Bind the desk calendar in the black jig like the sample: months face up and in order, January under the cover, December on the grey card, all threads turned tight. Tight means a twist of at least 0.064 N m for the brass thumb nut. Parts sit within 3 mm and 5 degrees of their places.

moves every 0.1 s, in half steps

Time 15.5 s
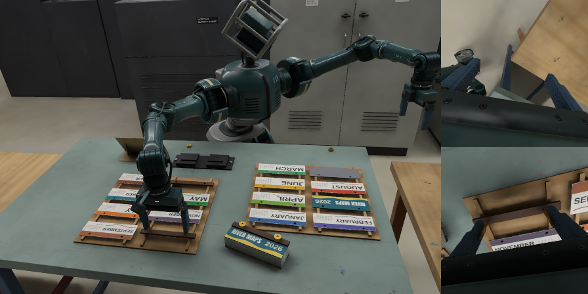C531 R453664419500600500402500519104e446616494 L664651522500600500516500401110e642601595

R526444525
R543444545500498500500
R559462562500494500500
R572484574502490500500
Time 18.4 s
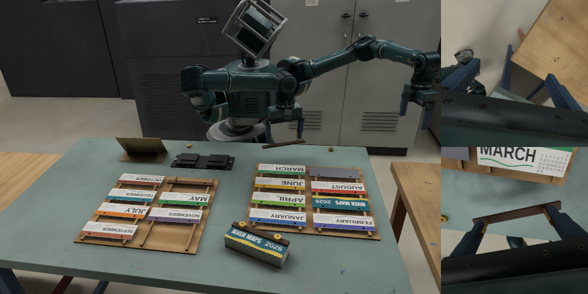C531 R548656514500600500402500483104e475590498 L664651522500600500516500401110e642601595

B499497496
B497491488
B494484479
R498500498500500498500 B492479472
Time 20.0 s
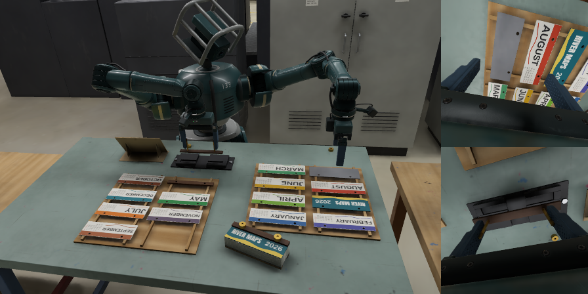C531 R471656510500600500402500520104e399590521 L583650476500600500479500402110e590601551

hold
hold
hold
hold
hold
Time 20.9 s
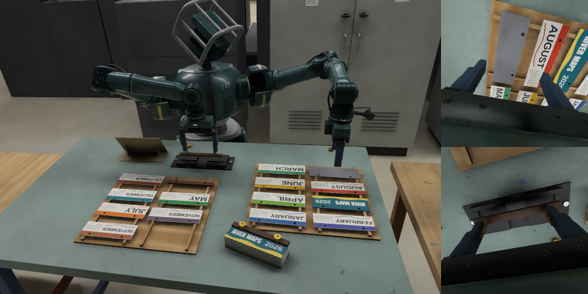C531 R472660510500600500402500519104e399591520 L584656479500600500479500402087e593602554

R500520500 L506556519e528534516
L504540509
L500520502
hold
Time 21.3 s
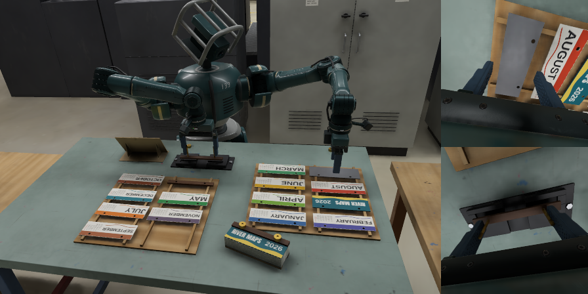C531 R472663510500600500402500519104e399592520 L585665482500600500479500402070e597608557

hold
hold
R500502498
R499506496
R499510496
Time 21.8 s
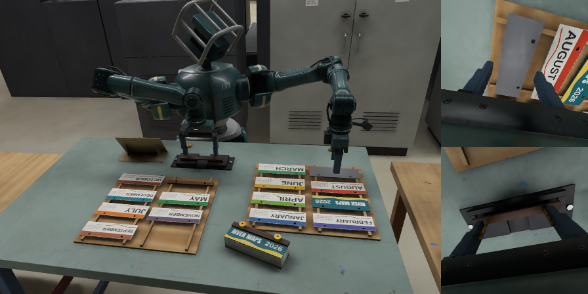C531 R472664509500600500402500519104e399592520 L585665482500600500479500402070e597608557

R498512498
R498512500
R500510500
R500510500
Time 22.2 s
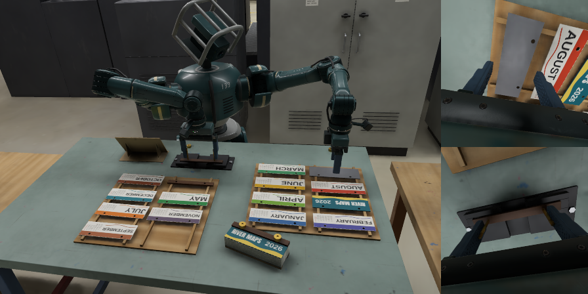C531 R471666509500600500402500519104e399593519 L585665482500600500479500402070e597608557

R500510500
R500510500
R500510500
R500510500
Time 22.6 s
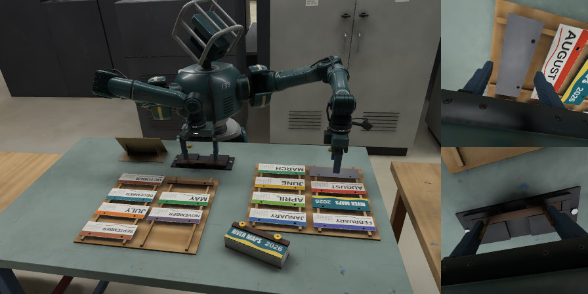C531 R471667509500600500402501519104e399594518 L585665482500600500479500402070e597607557

R500500500
hold
hold
hold
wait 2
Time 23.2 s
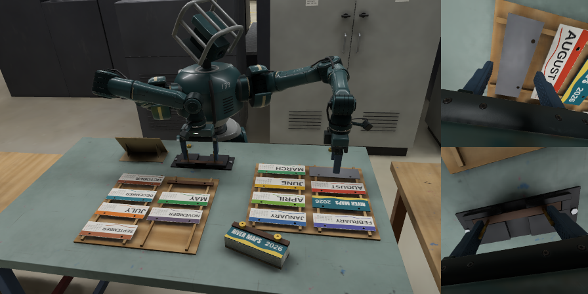C531 R471667509500600500402500519104e399594518 L585665482500600500479500402070e597608557

R500500500500500500510 L498514500
L498530498500502500500
L500536498
R500498500 L500530498500500500479
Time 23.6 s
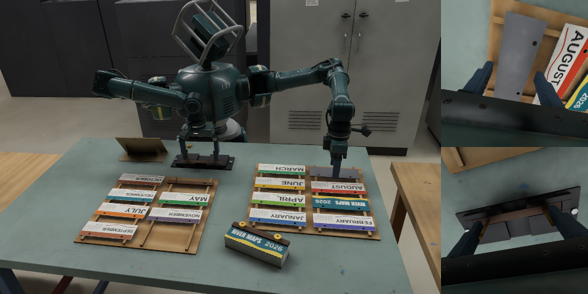C531 R471667509500600500402500519110e399594518 L584671481500600500479500402070e598609556

R500486500 L498518500
R500468500
R500446500
R498432498500498500500
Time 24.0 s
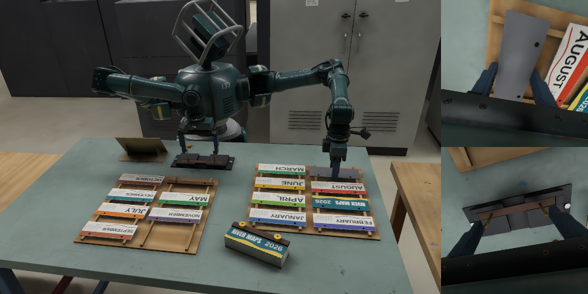C531 R471659509500600500402500519110e398592520 L584673482500600500479500402055e598610556

R480440486500482500500
R463458472500464500500 L500496500500500500493
R442482454500446500500 L498480500500500500504
R425500441500430500500 L493460504
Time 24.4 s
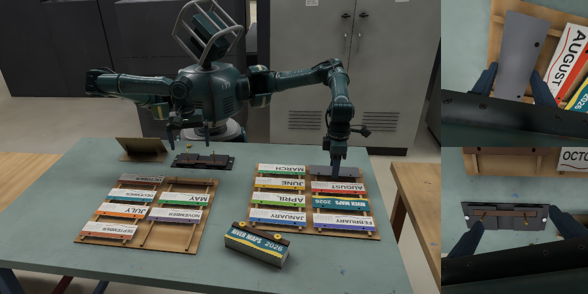C531 R462651502501600500401501487110e391594522 L584670482500600500479500402055e598610556

R415508435500422502500e444542507 L475438508
R415508435498420502460e449538512 L454426515
R420506438498422500500e456536512 L432438524
R420508436498422500500 L411458531
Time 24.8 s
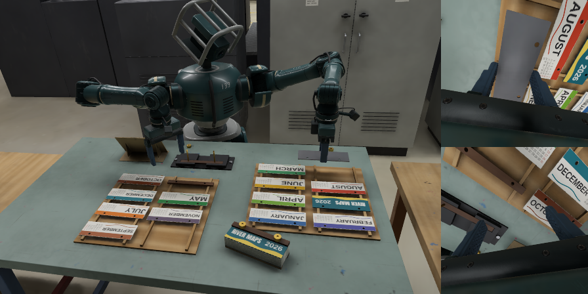C531 R444653487501600500425501434095e380603524 L572656486500600500479500402055e596604558

R418508437498420500500 L401478533e486472503
R420508438498420502500 L397492534e481472496
R427510443498426502500 L395496534
R435516447498438500500 L393498535
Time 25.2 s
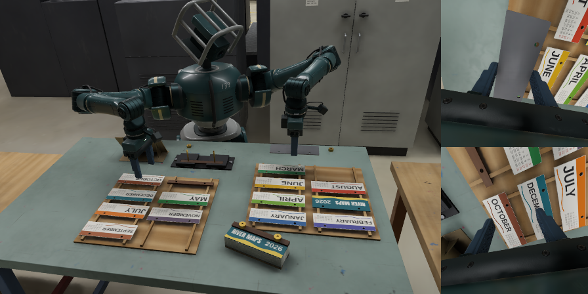C531 R427655475500600500472501404070e374610526 L550654493501600500479500402055e592598557

R440530452498464500500 L395498534
R443542456 L395498536500498502500e463474480
R457544467 L395498534e456470477
R477536481 L397498534e451474474
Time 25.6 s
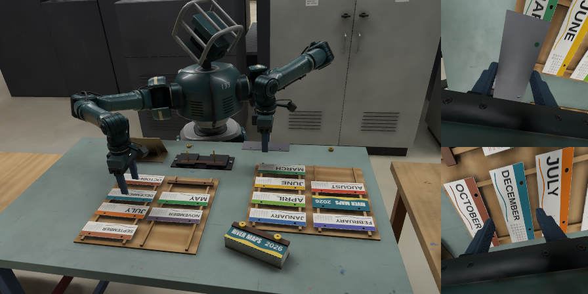C531 R416664466500600500482500402070e371615526 L527654501501600500480500402055e584592553

R492522494 L395498534e447474473
L397498536e440476473
R500500500 L397498536e436476474
L397498534e431478475
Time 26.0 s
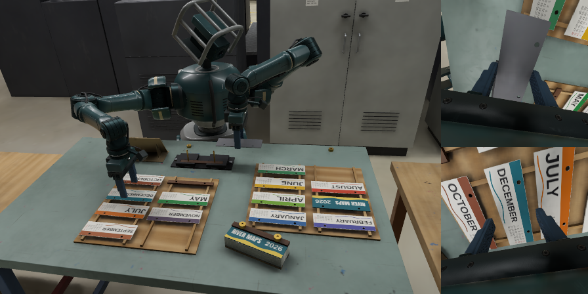C531 R416665466500600500482500402070e371616526 L504653509500600500480500402055e571587547

L397498534e425480476
L407498532e428484482
L422502526500498502500
L435504521
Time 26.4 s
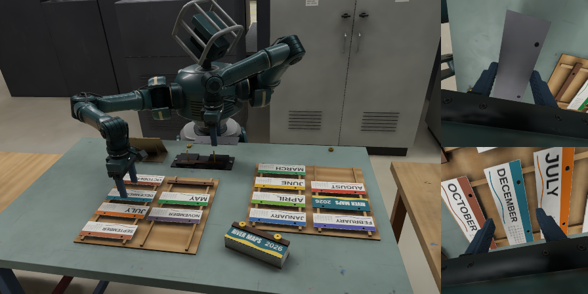C531 R416665466500600500482500402070e371616526 L485654515500600500481500402055e556583542

L447508518
L450510516
L454512515
L462514513
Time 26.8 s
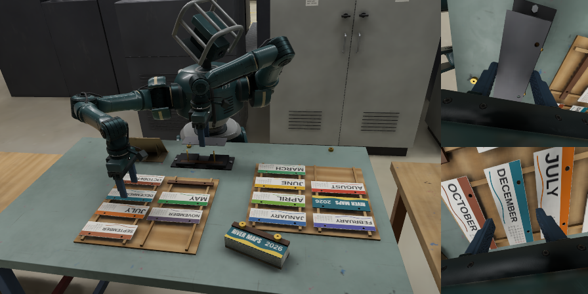C531 R416665466500600500482500402070e371616526 L475656519500600500481500402055e546583540

L477510507500500500500
hold
hold
hold
